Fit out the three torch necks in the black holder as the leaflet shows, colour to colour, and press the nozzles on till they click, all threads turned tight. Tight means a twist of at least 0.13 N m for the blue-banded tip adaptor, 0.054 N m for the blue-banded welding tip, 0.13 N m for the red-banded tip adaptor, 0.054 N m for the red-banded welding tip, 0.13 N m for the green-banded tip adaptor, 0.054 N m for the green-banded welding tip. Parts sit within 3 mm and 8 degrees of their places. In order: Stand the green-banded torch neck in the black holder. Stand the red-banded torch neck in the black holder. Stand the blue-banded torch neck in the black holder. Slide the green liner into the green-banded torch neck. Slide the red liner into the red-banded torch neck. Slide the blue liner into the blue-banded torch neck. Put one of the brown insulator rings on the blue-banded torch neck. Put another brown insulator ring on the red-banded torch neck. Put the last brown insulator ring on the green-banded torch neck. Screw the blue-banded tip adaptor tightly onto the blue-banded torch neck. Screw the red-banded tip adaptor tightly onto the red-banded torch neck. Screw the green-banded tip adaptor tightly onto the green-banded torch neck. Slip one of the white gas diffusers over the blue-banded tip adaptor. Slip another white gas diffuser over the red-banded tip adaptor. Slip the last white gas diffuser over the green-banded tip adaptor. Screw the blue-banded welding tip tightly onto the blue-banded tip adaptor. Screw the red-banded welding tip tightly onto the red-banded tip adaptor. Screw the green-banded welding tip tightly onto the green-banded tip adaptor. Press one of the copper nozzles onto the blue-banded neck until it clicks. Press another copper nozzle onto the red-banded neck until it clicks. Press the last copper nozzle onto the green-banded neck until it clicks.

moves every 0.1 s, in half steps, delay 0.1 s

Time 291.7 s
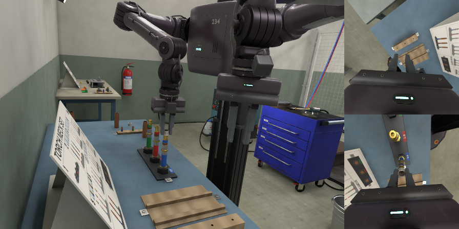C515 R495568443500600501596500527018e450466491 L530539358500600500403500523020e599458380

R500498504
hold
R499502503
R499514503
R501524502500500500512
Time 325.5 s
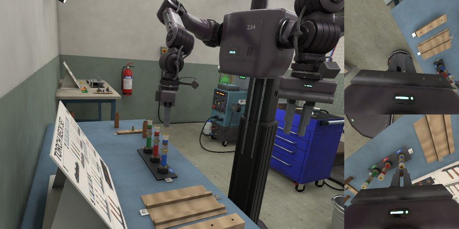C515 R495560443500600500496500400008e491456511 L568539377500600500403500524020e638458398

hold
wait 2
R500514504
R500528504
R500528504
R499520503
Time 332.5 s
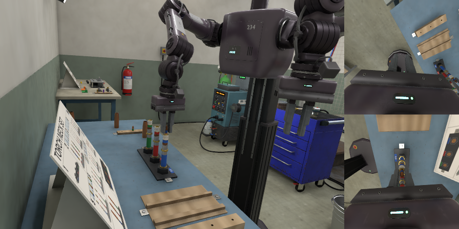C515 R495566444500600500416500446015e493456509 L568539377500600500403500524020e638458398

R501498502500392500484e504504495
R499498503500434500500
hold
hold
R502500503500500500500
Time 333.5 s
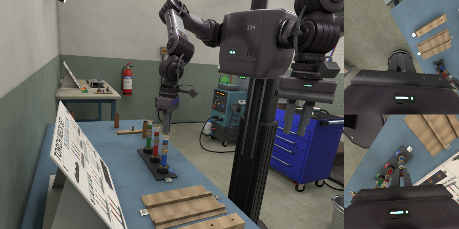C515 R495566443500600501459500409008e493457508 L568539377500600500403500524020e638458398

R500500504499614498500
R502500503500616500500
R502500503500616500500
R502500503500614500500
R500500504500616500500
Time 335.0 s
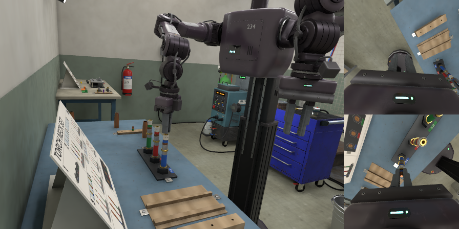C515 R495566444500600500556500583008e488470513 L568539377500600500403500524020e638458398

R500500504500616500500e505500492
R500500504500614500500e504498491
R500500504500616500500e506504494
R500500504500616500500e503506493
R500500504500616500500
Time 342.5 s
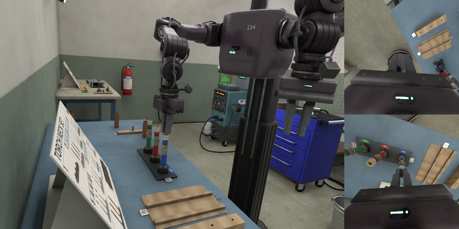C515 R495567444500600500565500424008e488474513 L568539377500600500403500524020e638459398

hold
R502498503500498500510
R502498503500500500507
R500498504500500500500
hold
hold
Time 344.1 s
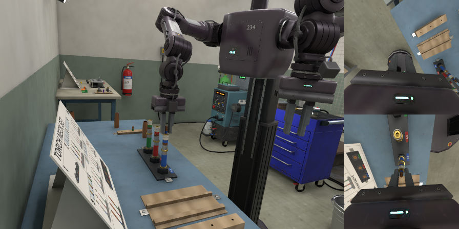C515 R494567444500600500588500547015e490464511 L568539377500600500403500524020e638459398

R502498503500384500500e519466485
R500498504499384498500e516474488
R500498504500384500500e509492492
R500498504500386500500e504502495
R499498503500386500500e504504495
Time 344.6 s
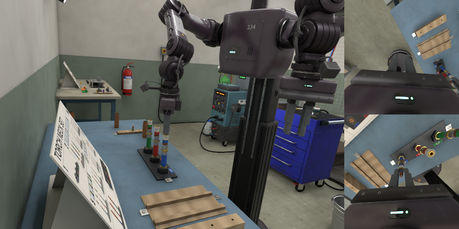C515 R495567444500600500496500600015e493457509 L569539377500600500403500524020e638458398

R499498503500384500500e504504495
R502498503500384500500e504502495
R502498503499384498500e504502495
R499500503499384498500e502506496
R499500503500384500500e501508497
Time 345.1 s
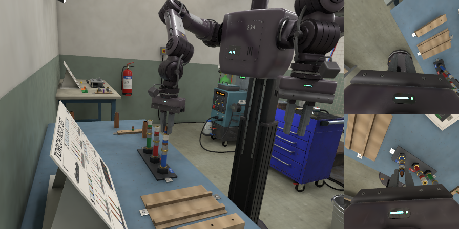C515 R495567444501600500409500541015e493456508 L569539377500600500403500524020e638458398

R500498504500384500500e502506496
R502498503500386500500e504504495
R501498502500386500500e504502495
R501498502500384500500e504502495
R500500504500384500500e502506496
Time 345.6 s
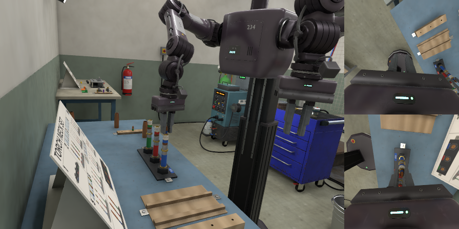C515 R495567443500600501422500437015e494457508 L568539377500600500403500524020e638458398

R500500504499392498484
R500498504499434498500
R500496504500478500500
R500498504
hold
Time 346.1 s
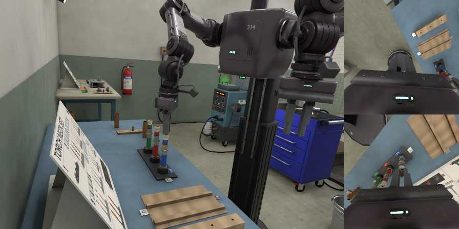C515 R495567444500600500475500403009e494455508 L568539377500600500403500524020e638458398

hold
R500500504500508500500
R500500504500550500500e487530506
R500500504500594500500
R500500504500612500500
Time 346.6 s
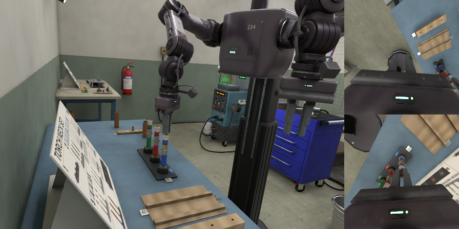C515 R495567443500600500450500413008e493457509 L569539377500600500403500524020e638458398

R500500504500616500500
R500500504502616499500
R500500504502616499500
R502500503500614500500
R502500503500614500500e500528500
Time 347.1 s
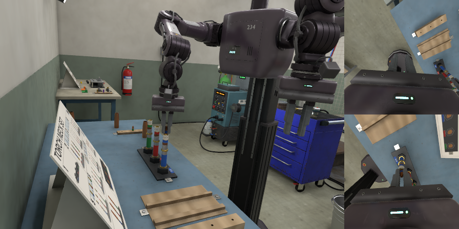C515 R495567443500600500400500506008e489467512 L568539377500600500403500524020e638458398

R502500503500616500500e501518494
R502500503500616500500e505506492
R502500503500616500500e506498491
R502500503500616500500e507498493
R500500504499616498500e501504494
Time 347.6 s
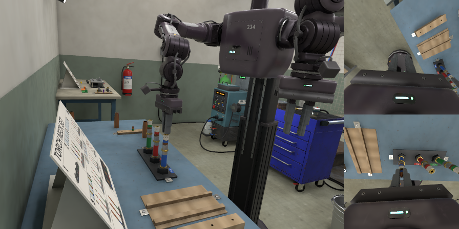C515 R495567444500600500461500592008e488470513 L568539377500600500403500524020e638458398

R500500504499614498500e502500496
R502500503500614500500
R502500503500616500500e504508495
R500500504500616500500e505498492
R502500503500616500500e506504494
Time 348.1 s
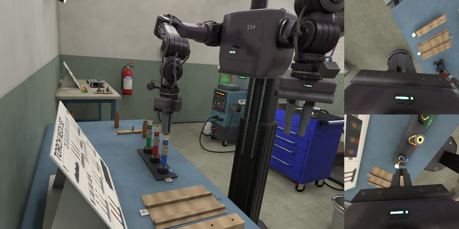C515 R495567444500600500565500576008e488471513 L568539377500600500403500524020e638458398

R502500503500616500500e506504494
R500500504500616500500e506496491
R499500503499614498500e503500493
R499500503499614498500e502506496
R502500503500616500500
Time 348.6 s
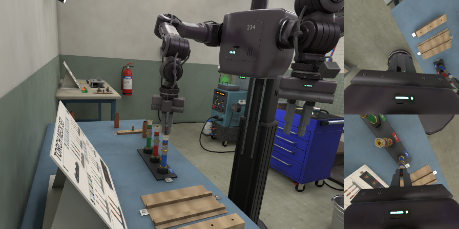C515 R495567444500600500597500476008e488470513 L568539377500600500403500524020e638459398

R502498503500608500500
R499498503500566500500
R499498503500522500500
R500498504500504500500
hold
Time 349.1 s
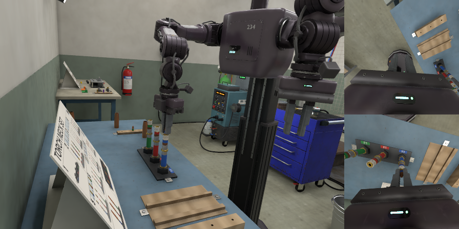C515 R495567444500600500564500423008e488475513 L568539377500600500403500524020e638458398

R500498504500500500510
R500498504500500500507
hold
hold
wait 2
R501500502500492500500
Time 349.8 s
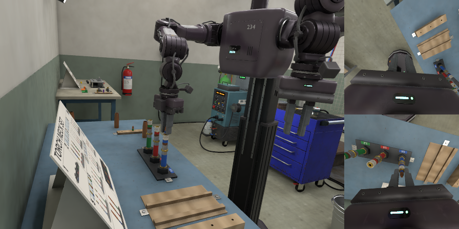C515 R495567444500600500564500423015e488475514 L568539377500600500403500524020e638458398

R501500502500450500500e508488490
R502498503500406500500
R500498504500388500500e509470487
R500498504500384500500
R499496503500384500500
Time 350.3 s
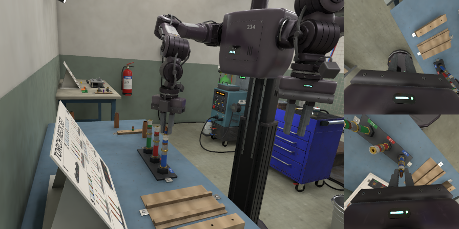C515 R495567444500600501596500472015e489470512 L568539377500600500403500524020e638458398

R501498502499386498500e511470488
R500500504499386498500
R500498504498384501500
R502498503498384501500e520470483
R499498503500386500500
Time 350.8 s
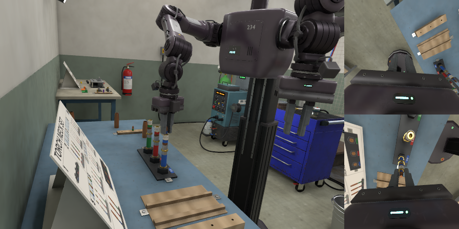C515 R495567444500600500568500574015e491461510 L568539377500600500403500524020e638458398

R499498503500384500500e514484489
R499498503500384500500e506500494
R502498503500386500500e502506496
R500498504500386500500e501508497
R500498504500384500500e501508497
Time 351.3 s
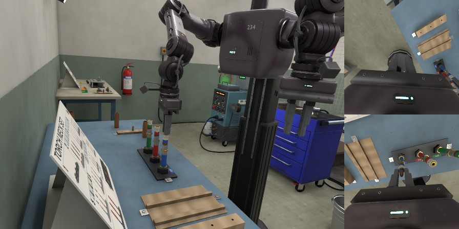C515 R495567444500600500464500593015e493457508 L568539377500600500403500524020e638458398

R501500502499384498500e502504496
R501500502499386498500e504502495
R500498504500386500500e504502495
R500498504498384501500e504502495
R501498502500384500500e506502494
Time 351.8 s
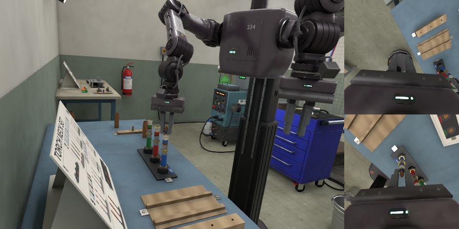C515 R495567444500600501400500510015e493457508 L568539377500600500403500524020e638458398

R500498504500384500500e502506496
R500498504500384500500e502506496
R500500504500384500500e504504495
R501498502500392500484
R501498502500434500500e509496492
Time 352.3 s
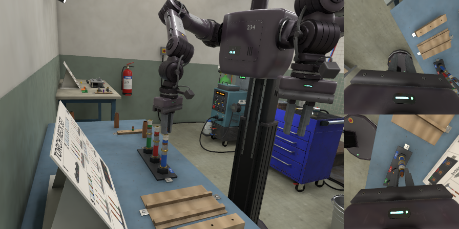C515 R495567444500600500447500415015e493457508 L568539377500600500403500524020e638459398

R502498503500478500500
hold
R499498503
hold
R500498504500508500500
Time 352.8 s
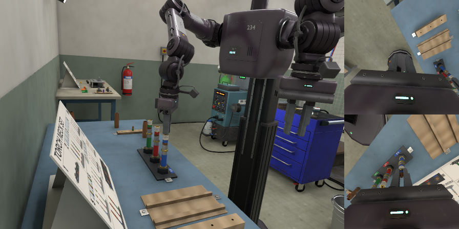C515 R495567444500600500475500403009e494456508 L568539377500600500403500524020e638459398

R500498504500550500500
R500498504500594500500
R500498504500612500500
R500498504500614500500
R500498504500616500500
